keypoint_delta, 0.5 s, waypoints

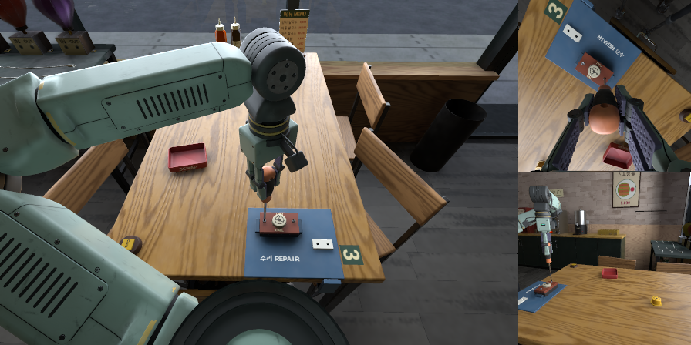R 16 393 304, 0 100 0, -82 0 -57, 31. Base. Head 0 50. Camera 597, 0 77 64, 100 0 0

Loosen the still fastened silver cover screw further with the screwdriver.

R502501504452500512546500487 B500500500
